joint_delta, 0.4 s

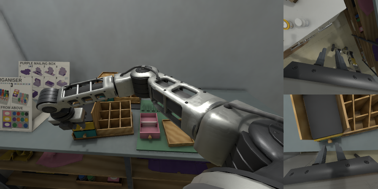R joints 88 17 -98 77 67 -84 99, 566 -104 970, 31 -23 -92, -60 -80 -1, 28. L joints 103 67 -78 102 101 -113 38, 400 341 1158, 0 0 -100, 0 -100 0, 30. Torso joints 464. Base. Head -43 31. Camera 106 -61 1360, 63 -58 -52, -68 -73 0

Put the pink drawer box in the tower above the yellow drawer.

R519620485692495478568501 L499499503499500498500500 T499 B500500500 E500500
